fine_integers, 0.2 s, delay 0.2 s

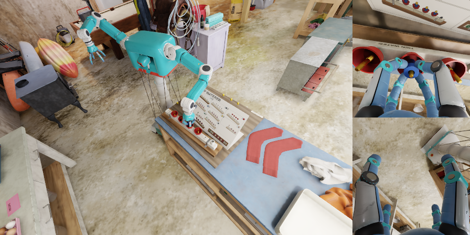R 310 -374 1236, 1 1 -100, 1 100 1, 126, tips 0 -73 123, 72 0 123, 0 72 123, -72 0 123. L 389 594 952, 1 0 -100, -64 77 -1, 23, tips 0 18 123, 18 0 124, 0 -18 123, -18 0 124. Base. Camera 923 964 1849, -46 -42 -78, -53 83 -14
30956,-37426,123612,223,31293,202,12610,0,-7259,12320,7243,0,12326,0,7242,12326,-7246,0,12324,38940,59435,95209,-10740,29446,-95,2307,0,1799,12346,1825,0,12356,0,-1848,12333,-1834,0,12364,0,0,0

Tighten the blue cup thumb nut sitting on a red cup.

30959,-37420,123611,223,31292,201,12610,0,-7253,12323,7235,0,12329,0,7235,12329,-7235,0,12329,39005,59414,95192,2771,31194,-89,529,0,266,11528,-298,0,11159,0,219,11160,378,0,11162,17,0,1
